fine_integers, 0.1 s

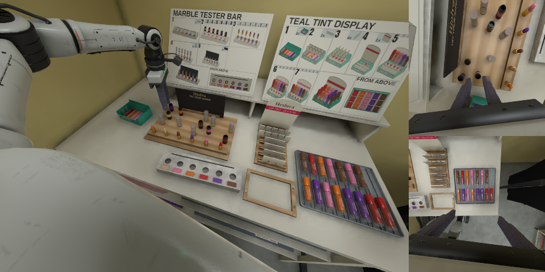R 420 -310 1131, 0 0 -100, 0 -100 0, 128. L 524 440 940, 0 0 -100, -88 -47 0, 34. Base. Head 28 49. Camera 138 36 1335, 57 31 -76, 47 -88 0
42017,-30982,113134,-31408,20,-1,12800,52387,43954,94006,26941,-16139,14,3372,0,0,0,4893,8619

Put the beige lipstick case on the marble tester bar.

42016,-30982,113132,-31410,17,-1,12800,52210,43863,93606,26909,-16151,31,3372,-6,-1,0,4889,8618
